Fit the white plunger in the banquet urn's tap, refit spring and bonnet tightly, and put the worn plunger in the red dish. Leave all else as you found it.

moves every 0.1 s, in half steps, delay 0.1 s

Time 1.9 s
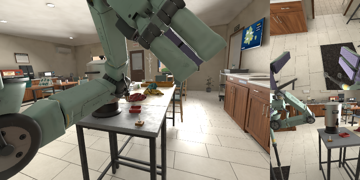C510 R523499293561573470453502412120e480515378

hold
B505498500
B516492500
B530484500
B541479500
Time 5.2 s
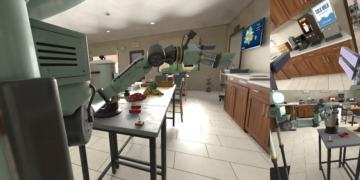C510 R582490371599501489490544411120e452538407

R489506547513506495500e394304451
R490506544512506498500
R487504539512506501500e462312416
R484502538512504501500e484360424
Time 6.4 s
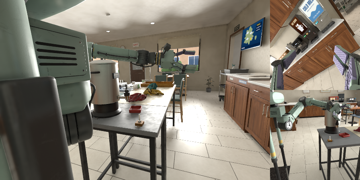C510 R568496402596514474472572437093e426478385

R434530584532510530468e499500498
R431530578531508531500e500500500
R426528578529508537500e505498502
R427524576527506538500e511496503
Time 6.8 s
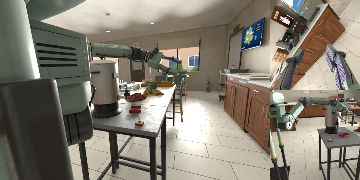C510 R554502420587541473451576457056e425479385

R425522575525504539500e514498504
R421522572522502540500e515498506
R420522566520500541500e517498507
R417520565518498545500e522498506
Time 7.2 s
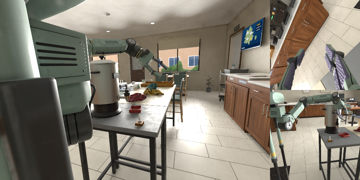C510 R537507435571567481430565470056e427479386

R416518564516496546500e527498508
R415518562514496547500e531498511
R411516559511494546500e530504513
R411514557510490547500e531512520
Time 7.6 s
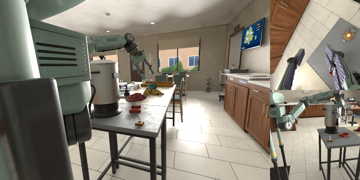C510 R518511449545589491413542473056e432479388

R411514555508488548500e533520523
R414518551507486546500e529526525
R422524545504486541500e526522518
R435526535502488533500
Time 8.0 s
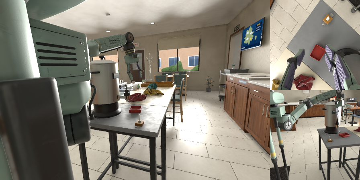C510 R499515461515599499407513465056e438482392

R458520523501490522500
R479512511502494512500
R493504504
R500500500501502502500
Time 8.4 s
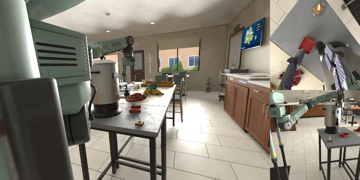C510 R490518465501600500409500459056e441484394

hold
hold
R492504502
R475508504500502500500
